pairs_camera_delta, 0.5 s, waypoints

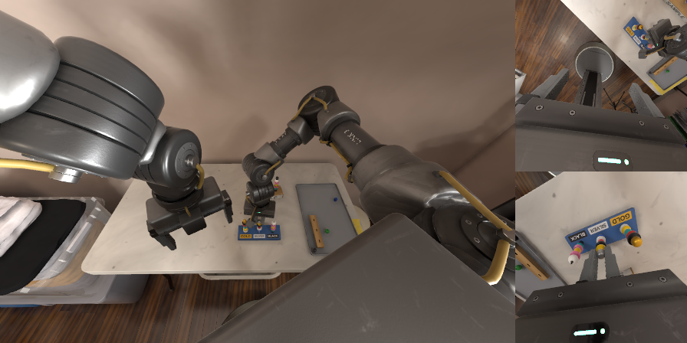R 7 199 708, 0 68 73, -99 -10 9, 14. L -117 121 365, 0 68 73, 88 -35 32, 110. Base. Camera 779, 0 -68 -73

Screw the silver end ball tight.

R: position x=+0 y=+0 z=+0 rotation rx=-0.1 ry=+22.4 rz=+24.0 grip=-14 | L: position x=+0 y=+0 z=+0 | base forward=+0 left=+0 turn_left=+0.0
